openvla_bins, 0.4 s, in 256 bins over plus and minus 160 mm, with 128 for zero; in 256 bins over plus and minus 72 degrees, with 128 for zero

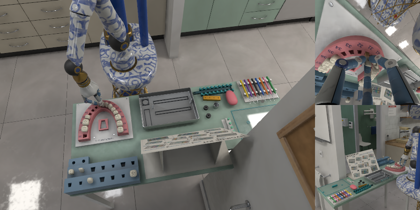R -307 -15 1104, 20 58 79, 93 -36 3, 10, tips 0 -13 145, 11 6 147, -12 7 146. Base. Camera 1030, 0 -50 -87

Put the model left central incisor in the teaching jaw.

128 132 135 128 128 128 0 128 128 128 127 128 127 128 128 128 128 128 128
